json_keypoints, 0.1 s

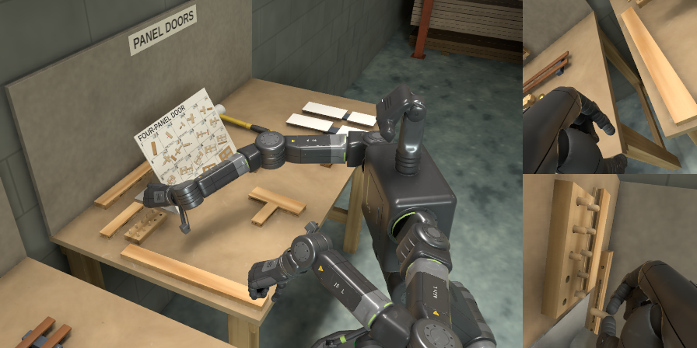R 720 -250 76, 6 -82 -57, 100 7 0, 0, tips 18 36 106, 19 54 108, 7 44 64, -10 41 58, -22 41 52. L 404 247 152, 0 -1 -100, -94 34 0, 14, tips 15 -26 125, 15 -68 125, 6 -44 74, -10 -40 66, -21 -39 60. Base. Camera 482 1101 1100, -6 -82 -57, -100 7 1
{"right": {"points": [712.9, -151.8, 145.0, 709.6, -250.8, 76.5, 729.6, -249.4, 76.5], "thumb": [17.7, 35.8, 106.0], "index": [18.9, 53.6, 107.7], "middle": [6.6, 44.0, 64.3], "ring": [-9.7, 41.2, 58.1], "little": [-21.6, 40.8, 52.4]}, "left": {"points": [404.7, 248.0, 271.5, 388.1, 252.7, 151.5, 420.4, 240.8, 151.5], "thumb": [15.2, -26.3, 124.5], "index": [15.4, -67.5, 125.2], "middle": [6.4, -43.8, 74.1], "ring": [-9.9, -40.2, 66.0], "little": [-21.5, -39.2, 59.8]}, "base": [0.0, 0.0, 0.000]}

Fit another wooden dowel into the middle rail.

{"right": {"points": [711.0, -150.6, 144.9, 707.6, -249.6, 76.4, 727.9, -248.2, 76.3], "thumb": [18.1, 38.5, 104.9], "index": [19.3, 49.8, 105.5], "middle": [6.6, 44.9, 64.7], "ring": [-10.6, 41.9, 57.3], "little": [-21.3, 40.7, 52.5]}, "left": {"points": [404.6, 248.3, 271.5, 387.8, 252.8, 151.5, 420.4, 240.9, 151.5], "thumb": [15.1, -26.4, 124.5], "index": [15.3, -67.8, 125.6], "middle": [6.3, -43.2, 73.9], "ring": [-9.7, -40.3, 65.6], "little": [-21.2, -39.1, 60.5]}, "base": [-0.1, -0.1, 0.000]}
